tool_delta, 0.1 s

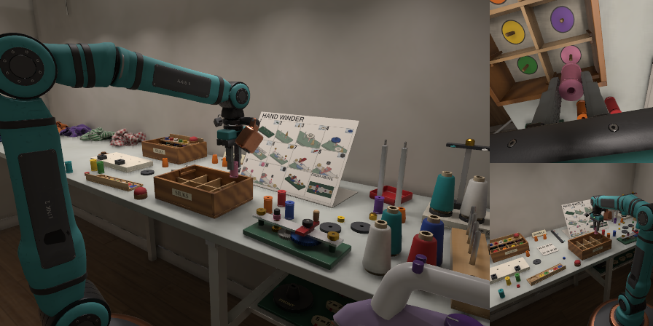R -37 290 1032, 0 100 0, 60 0 80, 26. Base. Camera 1220, 0 26 96, 100 1 0

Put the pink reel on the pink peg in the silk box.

R499499532500500500474 B500500500
